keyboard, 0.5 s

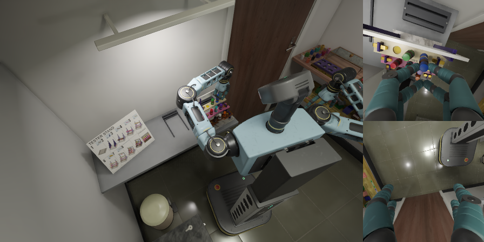R 709 846 671, -1 100 0, -96 -1 -28, 112, tips 19 -66 131, 19 66 131, -19 66 131, -19 -66 131. L 182 874 815, -3 100 2, 71 0 70, 11, tips 19 15 131, 19 -13 131, -19 -7 128, -19 7 128. Base. Camera 1061, -6 81 59, 100 8 0

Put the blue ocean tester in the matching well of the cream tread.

L> a2 f17 w2 k1 e1 l1 x11 thumb 0 9 3 index 0 -14 5 middle 0 -6 1 ring 0 5 1
